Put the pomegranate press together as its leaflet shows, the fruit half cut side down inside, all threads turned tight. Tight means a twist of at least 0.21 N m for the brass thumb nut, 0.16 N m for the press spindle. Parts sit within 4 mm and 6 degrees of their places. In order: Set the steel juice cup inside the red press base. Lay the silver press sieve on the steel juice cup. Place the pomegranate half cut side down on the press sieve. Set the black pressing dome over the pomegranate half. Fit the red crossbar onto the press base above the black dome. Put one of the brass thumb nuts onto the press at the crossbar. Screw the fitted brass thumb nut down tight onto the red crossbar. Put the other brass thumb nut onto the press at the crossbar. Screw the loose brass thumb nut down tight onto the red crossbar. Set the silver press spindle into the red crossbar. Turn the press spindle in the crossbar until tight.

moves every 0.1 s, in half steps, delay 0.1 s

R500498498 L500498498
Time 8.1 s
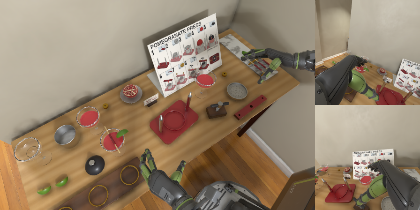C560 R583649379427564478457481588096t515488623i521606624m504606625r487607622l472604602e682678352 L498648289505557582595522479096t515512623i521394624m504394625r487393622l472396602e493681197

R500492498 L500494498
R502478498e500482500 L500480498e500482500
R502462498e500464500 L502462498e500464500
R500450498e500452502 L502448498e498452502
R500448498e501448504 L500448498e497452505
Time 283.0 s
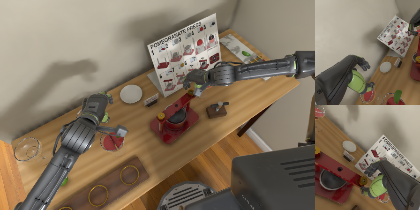C560 R529676373501600500433501574039t515520625i524574626m506573625r490540566l479540559e616606344 L447650332500595531500531405044t515482624i524423625m507424625r490459566l479460559e414625226

R502496502502430502500
R502496502502434502500
R502498502502434500500e503540510
R502500500502430500500
R502500498502426500500
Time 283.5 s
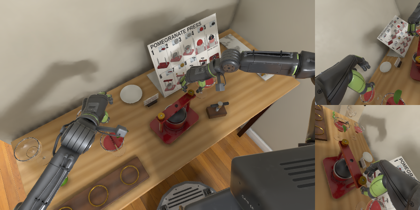C560 R529676373501600500402501519038t515520625i524574626m506573625r490540566l479540559e622613345 L447650332500595531500531405044t515482624i524423625m507424625r490459566l479460559e414626226

R502500498502418500500e466544519
R502500498502406500500
R501500496502398500500
R501502496502394500500e402524520
R501502496502390500500
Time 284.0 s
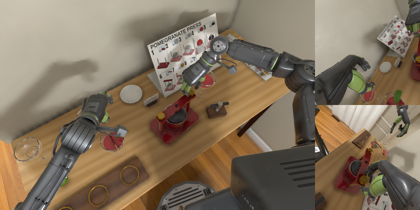C560 R529676372500600500421500438038t515520625i524574626m506573625r490540566l479540559e610625350 L447650332500595531500531405044t515482624i524423625m507424625r490459566l479460559e414626226

R501504494502390500500
R503508495502396498500e382502495
R505508495504410497500
R506502497504432497500
R506500499502466498500
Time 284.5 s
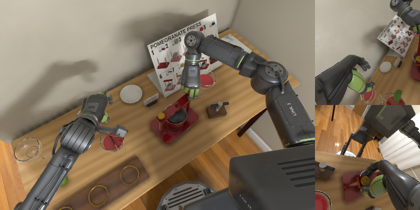C560 R529677372499600499502499400038t515520625i524574626m506573625r490540566l479540559e582627350 L446650332500595531500531405044t515482624i524423625m507424625r490459566l479460559e414626226

hold
R504500499502500500500
hold
hold
Rt500510500i499494500m500491501
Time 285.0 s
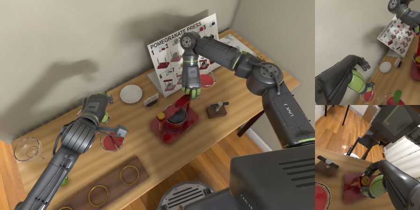C560 R529678372500600500511500401038t515520625i524574626m506573625r490540566l479540559e578628350 L447650332500595531500531405044t515482624i524423625m507424625r490459566l479460559e414626226

R500498498t500511500m500490501
Rt500505500i500493500m500495500
R504498497500504500500i500493500
R504498497500528500500t501516495i499491498m499491496r500500499l500500499
R502496500500558500500t503534487i498485495m499483493r500500497l500500497
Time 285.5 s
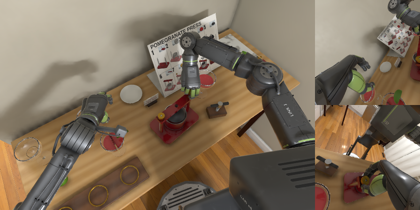C560 R529678372500600500507500400025t515526625i524566626m506567625r490540566l479540559e578628350 L447650332500595531500531405044t515482624i524423625m507424625r490459566l479460559e414626226

R502496500498584502500t504536485i498485494m499483493e580500511
R502494500498600502500t504530488m500485494r500500497
R502492500498606502500t504528489i497486495r500500497l501501498e609490499
R500492500500608502500t504529489i497485495m500484494l501501498e604484491
R500490502500608502500t504530488i497484495r500500497l501501498e598474482
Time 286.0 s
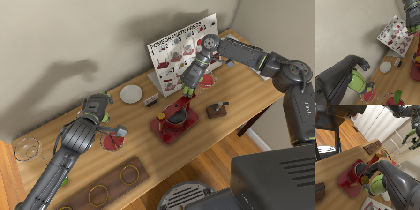C560 R529678372501600500430501429021t515530624i524566625m506565625r490540562l479540555e601627351 L447650332500595530500530405044t515482624i524423625m507424625r490459566l479460559e414626226

R500490502498604502500t503531487r500500497l500500498e582468478
R498490502499594504500t502528489i497485495m499486494l500500498e554458480
R498490502500582502500t502524491i497487496m499487495r500501497l500500498e533440479
R498490502500576502500t501521493i498489497m500490496l500501498e515430480
R498490502500570502500t501519494i498490497
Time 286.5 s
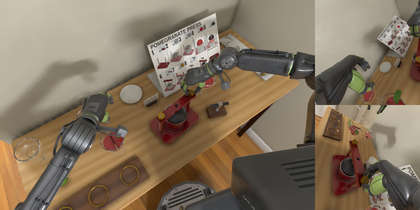C560 R529678372501600500400501509021t516529624i524566626m506565625r490541558l479541552e620617346 L447650332500595531500531405044t515482624i524423625m507424625r490459566l479460559e414626226

R498490502500564502500t501518494m500491497r499501499
R498490502500562500500t501518494i498492497m499492497e483460492
R500492500500568500500t501518495r499501499e484492502
R500492500500574500500t502520493i498491497m500491496r500502499e477500507
R500492502500578500500t503525491i498489497m500489495e461492508
